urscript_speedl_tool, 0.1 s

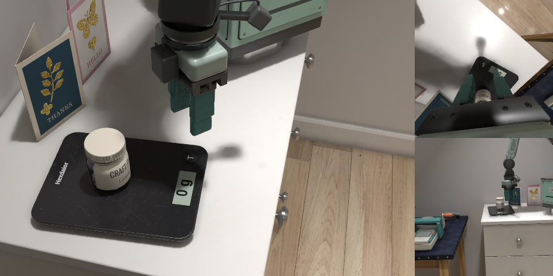R -14 497 538, 0 100 0, 52 0 -85, 42. Camera 608, 1 71 70, 100 -2 0

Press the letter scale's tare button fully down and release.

speedl(in_tool([0.003, -0.001, -0.102, -0.02, -0.02, 0.00]), a=5)
rq_move(51)
